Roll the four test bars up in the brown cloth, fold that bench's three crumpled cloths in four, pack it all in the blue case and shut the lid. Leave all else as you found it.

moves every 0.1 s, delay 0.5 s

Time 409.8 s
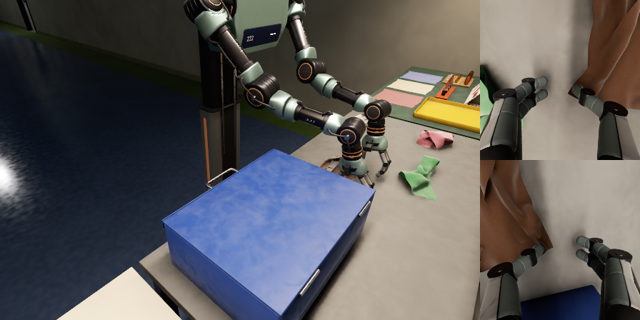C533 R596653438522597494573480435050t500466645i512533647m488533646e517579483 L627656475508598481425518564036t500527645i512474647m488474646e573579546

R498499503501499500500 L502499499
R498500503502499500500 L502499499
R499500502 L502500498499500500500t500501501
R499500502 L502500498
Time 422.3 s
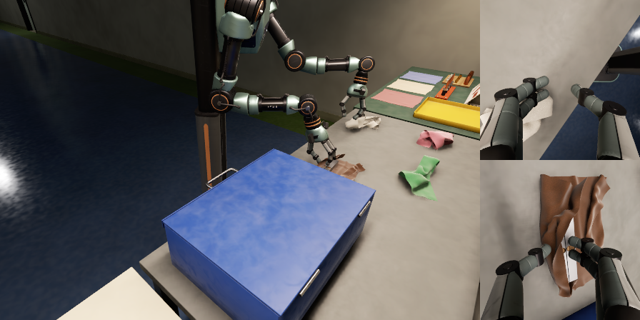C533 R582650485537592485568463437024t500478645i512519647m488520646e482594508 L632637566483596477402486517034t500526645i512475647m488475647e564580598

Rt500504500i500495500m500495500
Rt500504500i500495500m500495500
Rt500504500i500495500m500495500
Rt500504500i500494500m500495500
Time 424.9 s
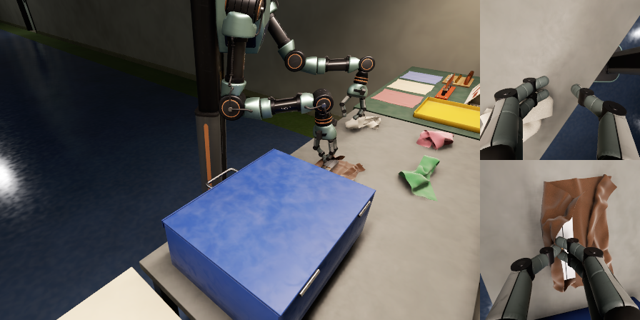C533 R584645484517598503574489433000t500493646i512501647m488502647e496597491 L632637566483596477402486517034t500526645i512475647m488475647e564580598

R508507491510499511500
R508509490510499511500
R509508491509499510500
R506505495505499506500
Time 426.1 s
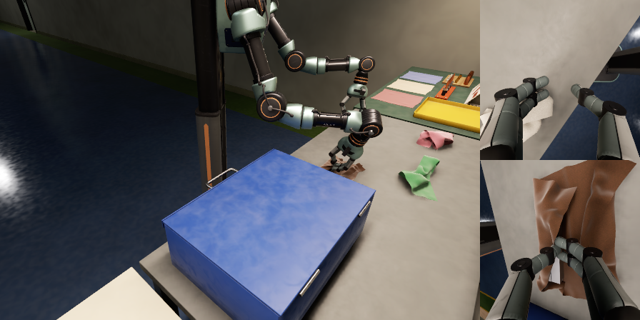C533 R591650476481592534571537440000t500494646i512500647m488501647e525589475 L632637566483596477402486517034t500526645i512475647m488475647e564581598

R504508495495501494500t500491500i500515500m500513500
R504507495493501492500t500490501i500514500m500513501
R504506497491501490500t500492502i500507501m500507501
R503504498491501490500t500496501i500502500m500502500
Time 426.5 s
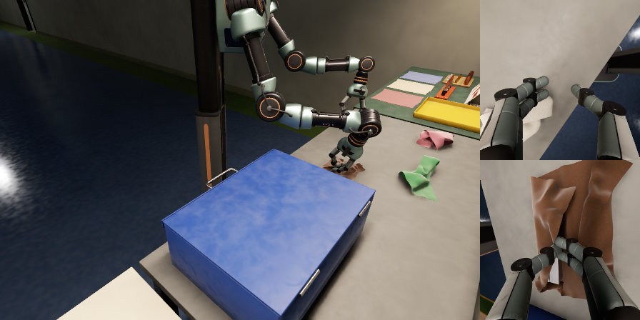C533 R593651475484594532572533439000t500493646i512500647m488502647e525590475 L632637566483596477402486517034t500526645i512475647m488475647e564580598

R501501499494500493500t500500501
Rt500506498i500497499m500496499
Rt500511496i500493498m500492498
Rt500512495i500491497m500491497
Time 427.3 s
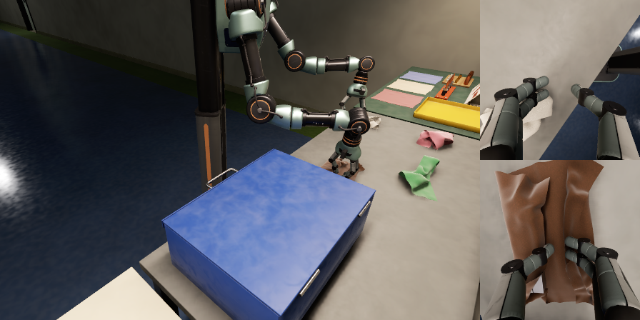C533 R596655472501599517575510435012t500485645i512514646m488514646e517593478 L632637566483596477402486517034t500526645i512475647m488475647e564580598

R499490500
R498478499500500499500
R494470501501500499500t500495501i500503501m500504501
R489470504501500499500t500494501i500504501m500505501
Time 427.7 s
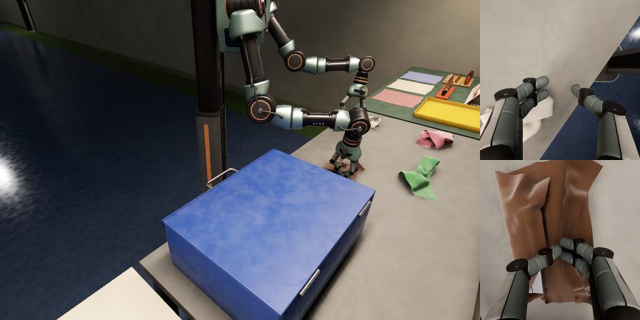C533 R596655472501599517575511435000t500494642i512508644m488507644e517593477 L632637566483596477402486517034t500526645i512475647m488475647e564580598

R485470505502500499500t500495501
R483471506502500499500
R487480505
R494491503
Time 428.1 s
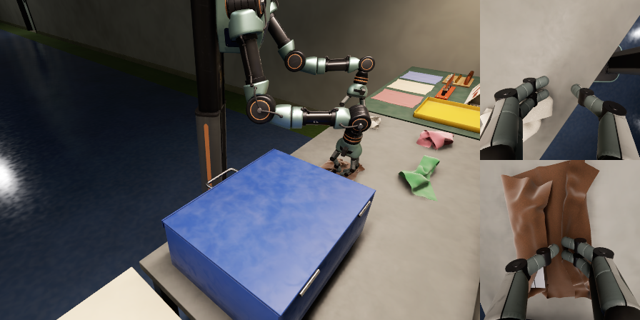C533 R596650471502598517575510435003t500490644i512510646m488509646e515592475 L632637566483596477402486517034t500526645i512475647m488475647e564580598

R499498501
hold
hold
hold
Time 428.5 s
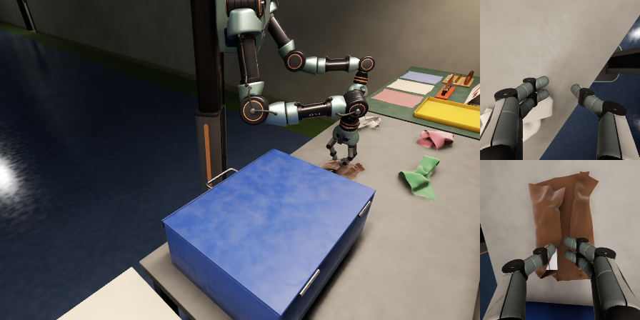C533 R590638473504598519575510435012t500485645i512514646m488514646e509592471 L632637566483596477402486517034t500526645i512475647m488475647e564580598

R481502505496500500500
R463506510493500501500
R453510512492500501500
R456513511493500501500
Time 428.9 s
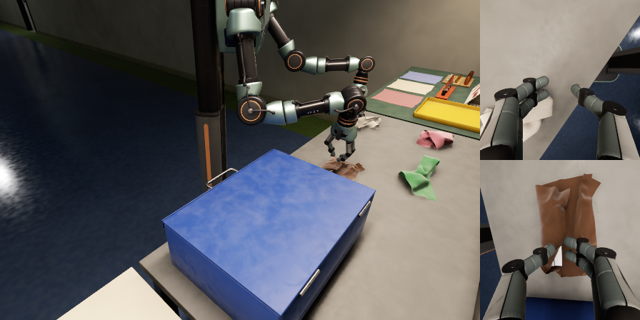C533 R590637474503598520575510435012t500484645i512514646m488514647e509592471 L632637566483596477402486517034t500526645i512475647m488475647e564580598

R467519507496500501500
R477524502499500502500
R493518495503500505500
R505509491506500508500
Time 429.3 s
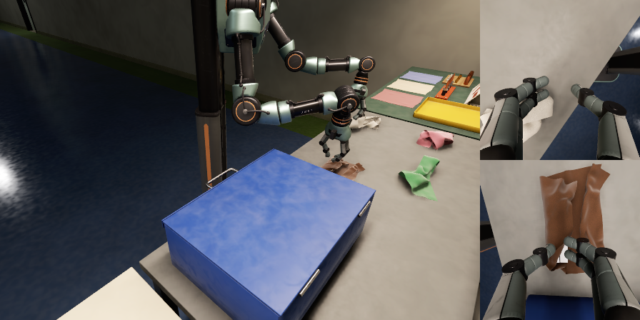C533 R580639476503599513575507435012t500484645i512514646m488514647e497593475 L632637566483596477402486517034t500526645i512475647m488475647e564580598

R512502488507500508500
R513500488507500508500
R513499488507500508500
R512498489508499508500
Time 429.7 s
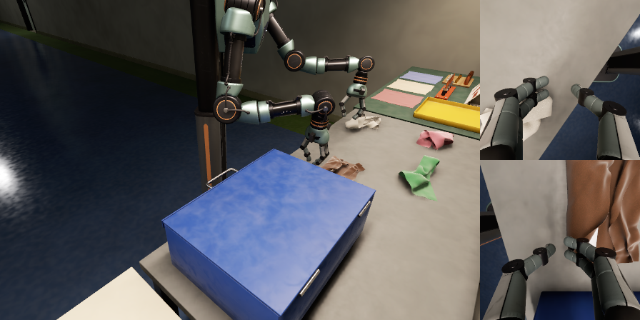C533 R568647478500600509575506434012t500484645i512514646m488514647e489593477 L631637566483596476402486517034t500526645i512475647m488475647e564580598

R512498489507499508500
R513499488506500507500
R512501490504500505500
R510503491
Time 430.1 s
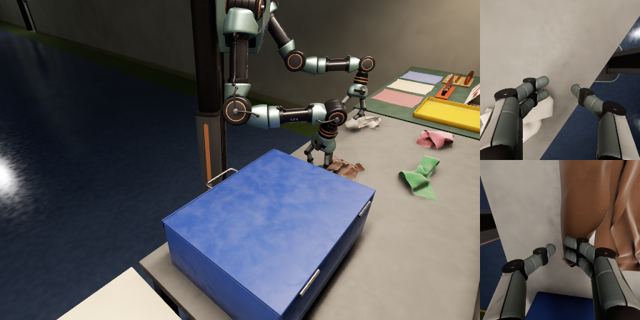C533 R572649473488597519573521436013t500484645i512514646m488514647e502592471 L632637566483596477402486517034t500526645i512475647m488475647e564580598

R508503493
R508503493497500497500
R507503493494500493500m500504501
R507501494491501489500
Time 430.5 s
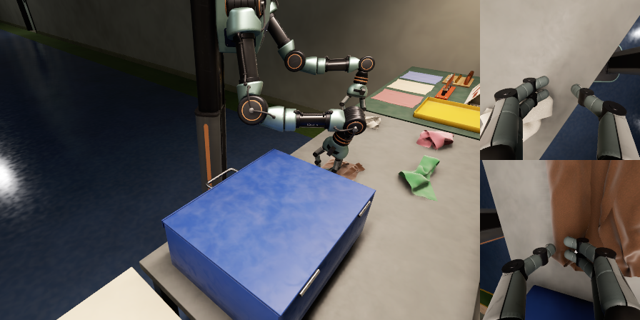C533 R578649468478593529571536439013t500484645i512514646m488514647e514590468 L632637566483596477402486517034t500526645i512475647m488475647e564580598

R506491495492501488500m500501500
R507480497495501488500
R508468498498501488500
R508462500501501489500
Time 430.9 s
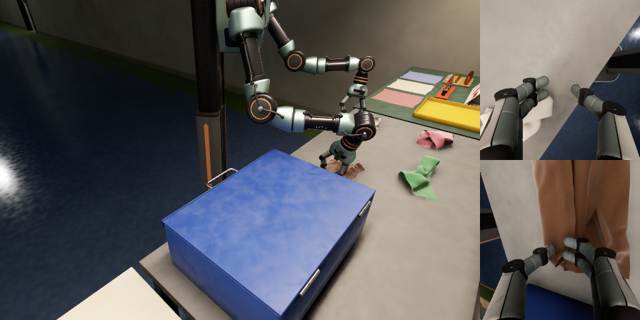C533 R582650464479594527571534439012t500484645i512514646m488513646e516589468 L632637566483596477402486517034t500526645i512475647m488475647e564580598

R504473501502500493500
R501489501
hold
hold
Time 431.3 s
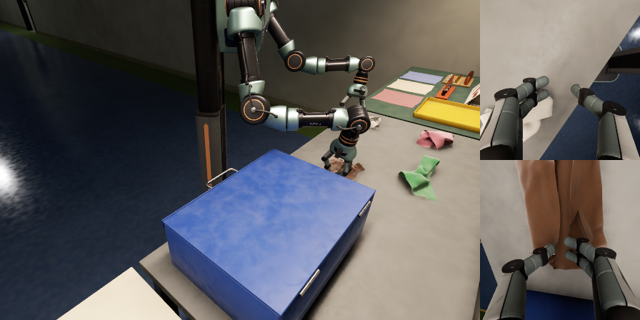C533 R586646462495598518575516435013t500484645i512514646m488515646e509589464 L632637566483596477402486517034t500526645i512475647m488475647e564580598

hold
hold
R499506484498501497500t500495500i500505500m500504500
R500514468497501495500i500506500m500505500
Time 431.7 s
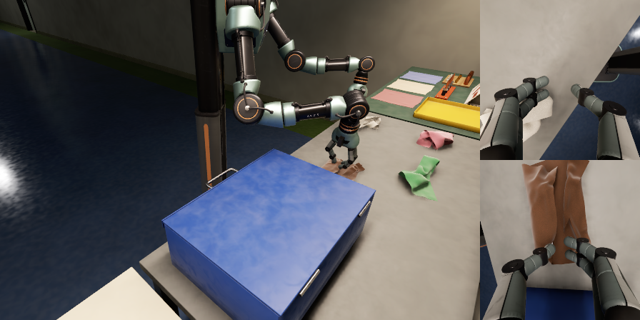C533 R588637462504598520575510435013t500484645i512514646m488515646e507587460 L632637566483596477402486517034t500526645i512475647m488475647e564580598

R500518459496501494500
R500515464496501494500t500498500
R499509477
R499502492
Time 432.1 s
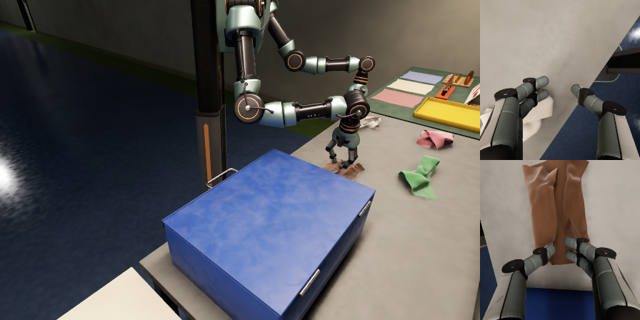C533 R588637462504598520575510435013t500484645i512514646m488515646e506586459 L632637566483596477402486517034t500526645i512475647m488475647e564580598

hold
hold
hold
hold
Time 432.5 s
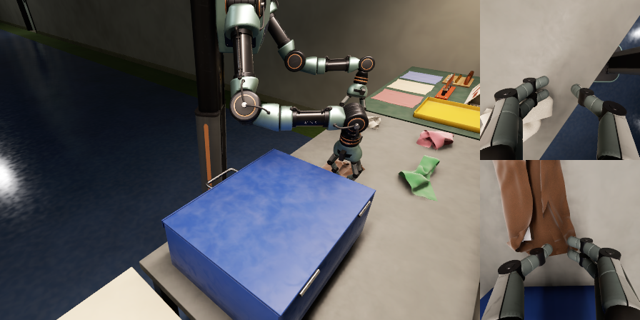C533 R588644446512598514575501434023t500479645i512520646m488520646e503582453 L632637566483596477402486517034t500526645i512475647m488475647e564580598

R500499502
R501499503 B500500499
R502499504500499500500 B500500497
R503499505 B500500495
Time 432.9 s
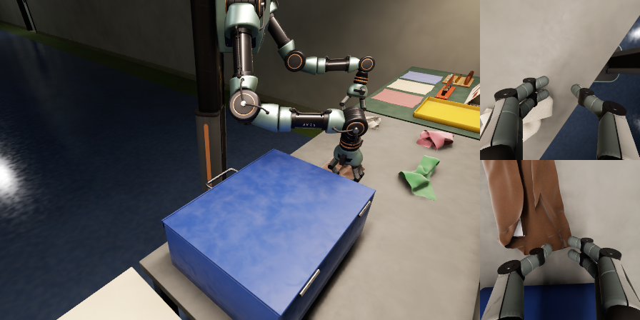C533 R588644445512598514575500434023t500479645i512520646m488520646e503582452 L632637566483596477402486517034t500526645i512475647m488475647e564580598

R504499505500498500500 B500500493
R505498506 B500500492
R506498507500498499500 B501500490
R508499509500498499500 B501500489
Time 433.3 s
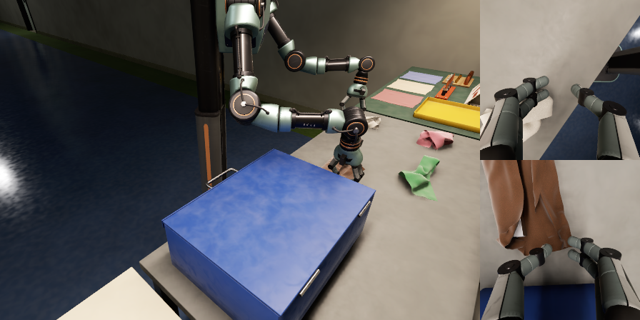C533 R589644445512598514575500434024t500479645i512520646m488520646e503583453 L632637565483596477402486517034t500526645i512475647m488475647e564580597

R509499509500497500500 B500500488
R510499510500497500500 B500500487
R511498512500497500500 B500500484
R512499513499497500500 B501500483
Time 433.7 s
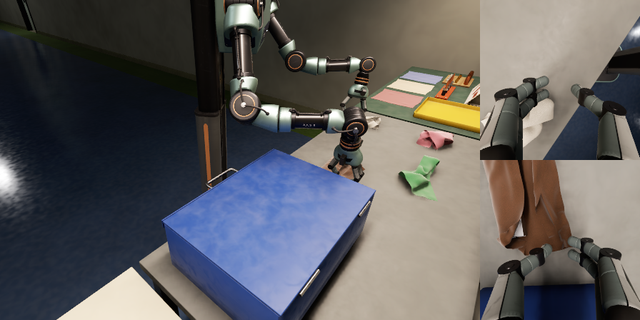C533 R589644445512598514575500434024t500479645i512520646m488520646e503584455 L632637563482596477403486519034t500526645i512475647m488475647e565580596

R513499513500497500500 B501500482
R514499514500496500500 B501500481
R515499514500496500500 B500500480
R514499515500496500500 B500500480
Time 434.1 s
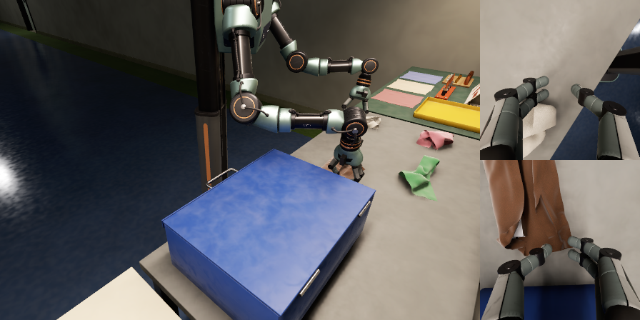C533 R589644445513598515575500434024t500479645i512520646m488520646e504586459 L632637557481596478403486522034t500526645i512475647m488475647e567580593

R515498516500495500500 B501500478
R517498517499495500500 B501500477
R518499517499495500500 B501500476
R518499518500495500500 B501500476
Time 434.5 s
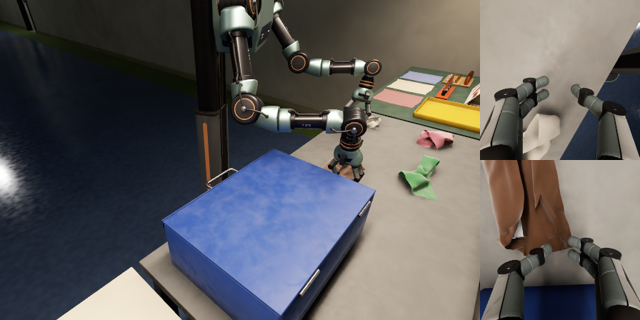C533 R589644445513598514575500434024t500479645i512520646m488520646e506588463 L632637550480596479405486528034t500526645i512475647m488475647e569580589

R517499518500495500500 B501500476
R518499517500495500500 B500500475
R518499518500495500500 B500500474
R519498519500495499500 B501501474
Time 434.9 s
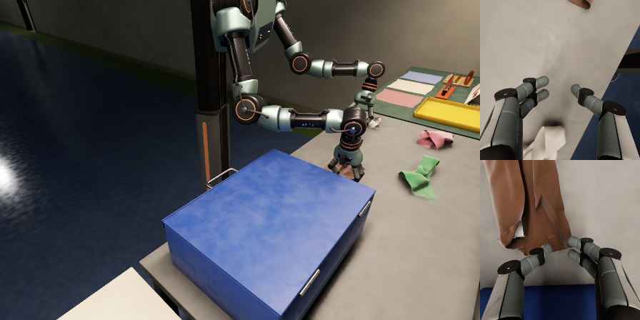C533 R589644445512598514575500434024t500479645i512520646m488520646e508589468 L631637541479596480407486534034t500526645i512475647m488475647e570580583

R518499519500495499500 B501501475
R520498518500495500500 B501500475
R519499518500495500500 B501500475
R518498517499495500500 B501500475
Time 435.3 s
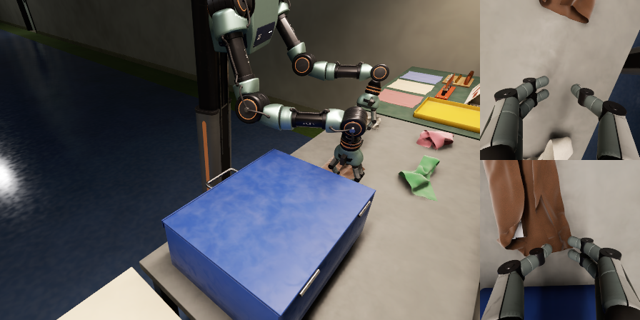C533 R589645445512598515575501434024t500479645i512520646m488520646e510589473 L630637531477596482410486540034t500526645i512475647m488475647e572580578

R517499517499495500500 B500500475
R518498518500495500500 B500500475
R516499517500496500500 B501500477
R517499517500496500500 B501500477
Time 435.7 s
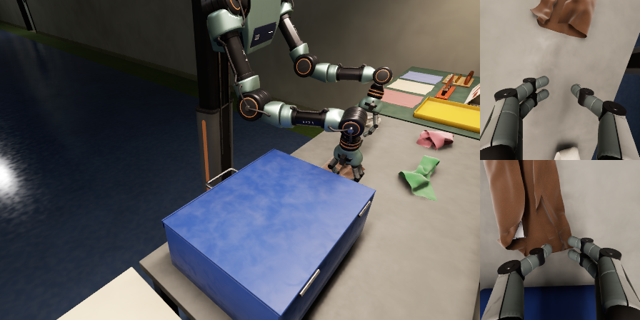C533 R589644446512598515575500434024t500479645i512520646m488520646e512588476 L628637521476596483413486547034t500526645i512475647m488475647e574580572

R516499516500496500500 B501500478
R516498515500496499500 B501500479
R514499514500496499500 B501500480
R514499514500496500500 B500500480
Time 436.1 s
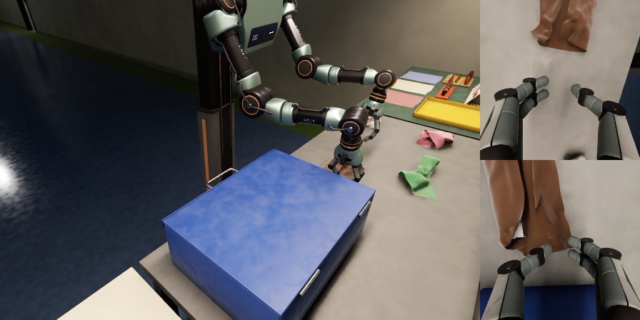C533 R589644446512598514575500434024t500479645i512520646m488520646e514586479 L625637511475596485416486553034t500526645i512475647m488475647e575581566

R513498513500496500500 B500500481
R512498513500496500500 B500500483
R511499512500497500500 B501500484
R511499510500497500500 B501500486
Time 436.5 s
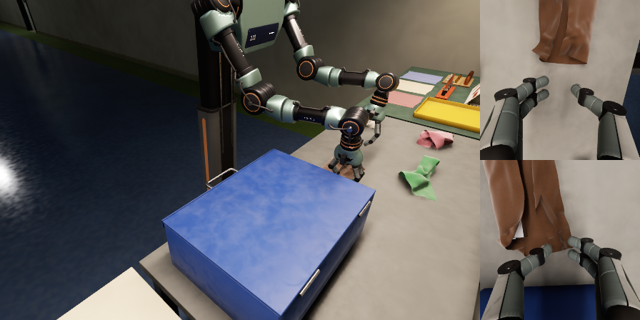C533 R589644446513598514575500434024t500479645i512520646m488520646e515583481 L622637503474596487420486558034t500526645i512475647m488475647e575581561

R509499510500497500500 B501500487
R508499508 B500500488
R506499508500498500500 B500500490
R505498507 B500500492
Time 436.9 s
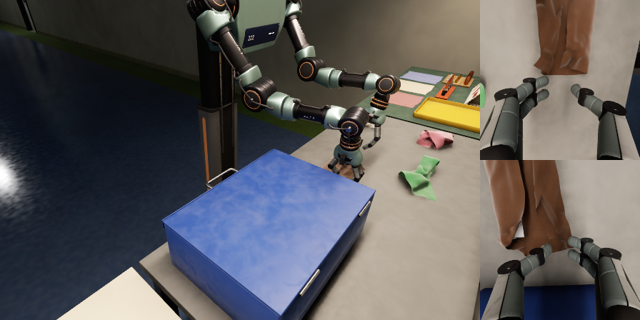C533 R589644446512598515575500434024t500479645i512520646m488520646e515581482 L619637496473596488423486563034t500526645i512475647m488475647e575581557

R504499506499499499500 B500500493
R503499504500499499500 B500500494
R502499503500499500500 B500500496
hold
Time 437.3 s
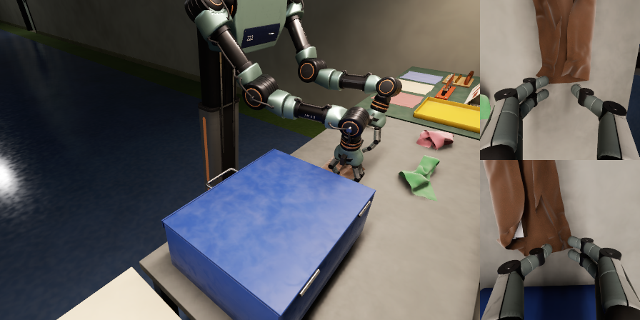C533 R589645445512598515575501434024t500479645i512520646m488520646e516579482 L616637491473596489426486565034t500526645i512475647m488475647e575581554

hold
hold
R501504502t500497500i500503500m500503500 L500511496499499496500t500503500i500497500m500497500
R502510503 L500524491498499492500
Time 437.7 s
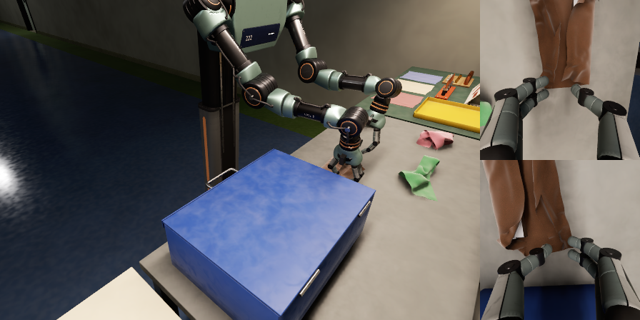C533 R589644445513598514575500434024t500479645i512520646m488520646e516579482 L615637489473596490427486567034t500526645i512475647m488475647e575581552

R503513503 L499531488497499490500
R503511502 L500528488497499490500
R502507502 L500518493498499493500
hold
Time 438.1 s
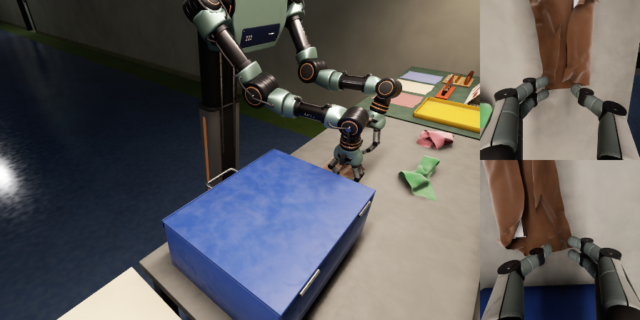C533 R589644445512598514575500434024t500479645i512520646m488520646e516578482 L615637489473596489427487567034t500526645i512475647m488475647e575581552

hold
hold
R497505502495500497500t500503500i500497500m500497500 L500503501500500498500t500497500i500503500m500503500
R496510502491501494500t500505499i500496499m500496499 L500506502500500496500t500496499i500504499m500504499
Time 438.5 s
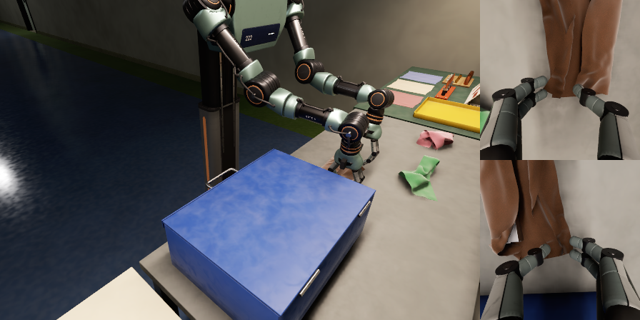C533 R590650446512598514575500434029t500476645i512523647m488523646e518577481 L616650484486598486425499566039t500529645i512472647m488472647e571581551

R496511503492501494500t500503500i500497500m500497500 L498508503500500496500t500498500i500503500m500502500
R497507502494500496500t500506498i500495499m500495499 L498507503500500497500t500495499i500504499m500505499
R498507502497500498500t500499500i500501500m500501500 L498508503t500500501i500500501m500500501
R499508500t500499501i500500501m500500501 L498507502i500499500m500499500
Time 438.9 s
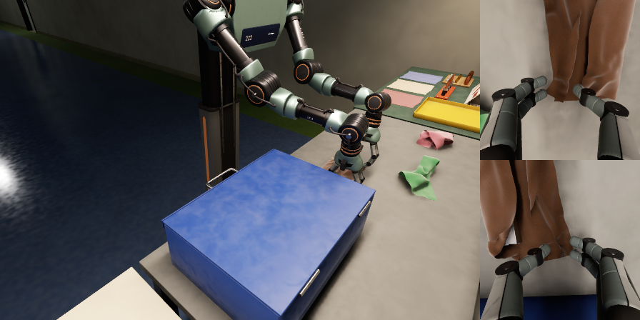C533 R591650446513598514575499434029t500476645i512523647m488523646e517578483 L616650483487598486425500566039t500529645i512472647m488472647e570582551

R500505500499500499500 L498504501m500498500
L499501501t500501500
R498501502500500500500
Rt500498501
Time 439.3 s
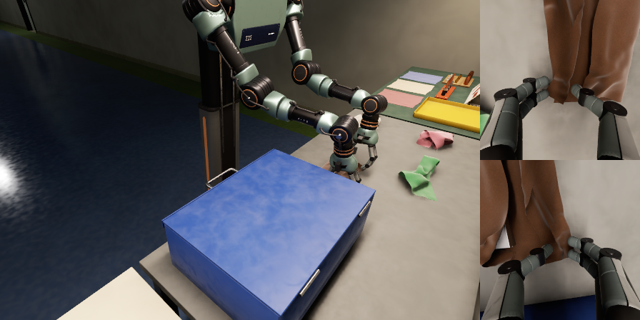C533 R590655447520598503574487434019t500482644i512518646m488518646e512583488 L616654484492599486425503566031t500524645i512476646m488476646e568583552

hold
Rt500502501i500495500m500496500 Lt500497500i500503500m500503500
R499501501t500504500i500494499m500494499 Lt500495500i500505500m500505500
R499501500t500505500i500494499m500494499 L499498500
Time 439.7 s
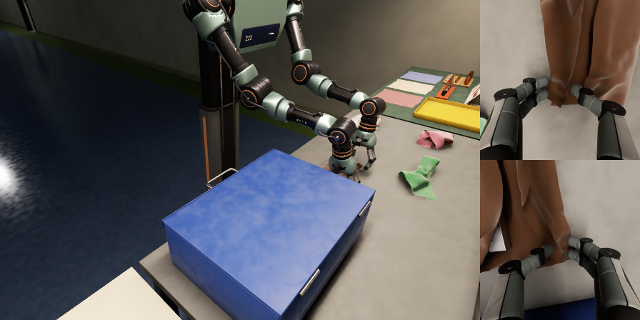C533 R590656447521598502574486434021t500481645i512519647m488519647e512583488 L615656485492599486425503566034t500526646i512475646m488475646e568583552

Rt500505500i500494500m500494500 Lt500495500i500505500m500504500
R499501500t500504500i500495500m500495500 Lt500495500i500505500m500505500
Rt500504500i500495500m500495500 Lt500495500
Rt500504501i500494500m500495500 Lt500495500i500505500m500505500
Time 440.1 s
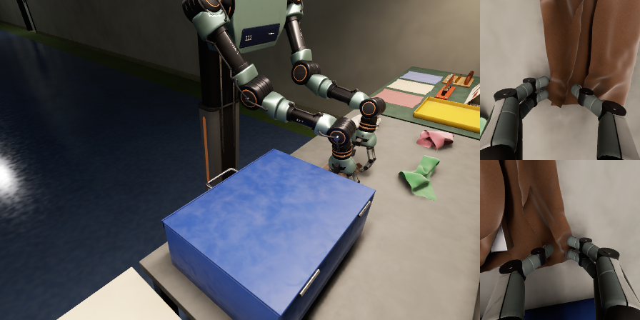C533 R590656447521598503574486434016t500483645i512516647m488516647e512582488 L615656485492599486425503566030t500524645i512477646m488477646e568583552

Rt500504501i500495500m500495500 Lt500495500i500505500m500505500
Rt500504500i500495500m500495500 Lt500495500
Rt500505500i500494500m500494500 Lt500495500i500505500m500505500
Rt500505500i500494500m500494500 Lt500495500i500505500m500505500
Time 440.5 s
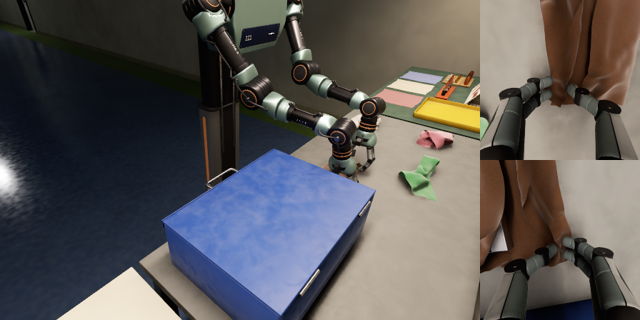C533 R590656447521598503574486434005t500488645i512510647m488510647e512582488 L615655484492599486425503566018t500518645i512482646m488482646e568583552

Rt500505500 Lt500495500i500505500m500505500
Rt500504498i500496498m500496498 Lt500495500i500505500m500505500
Rt500514493i500489494m500488494 Lt500495500i500505500m500505500
Rt500522488i500483491m500482491 Lt500495500i500505500m500505500
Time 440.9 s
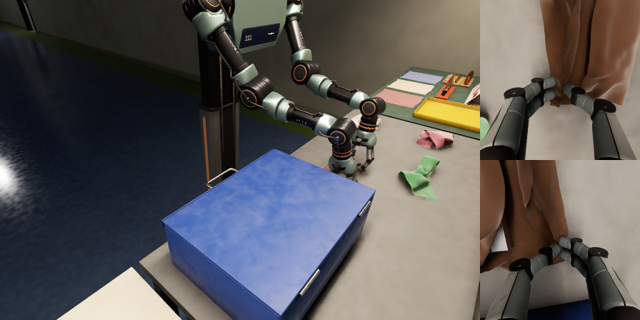C533 R590656447521598503574486434000t500493645i512505647m488505647e512582488 L615655484492599486425503566008t500512645i512487646m488487646e568583552

Rt500524486i500481490m500479489 Lt500495500i500505500m500505500
Ri500482490 Li500506499m500506499
Rm500485491 Lt500495498i500505498m500504498
Rt500519488m500489493 Lt500485492i500512494m500512494
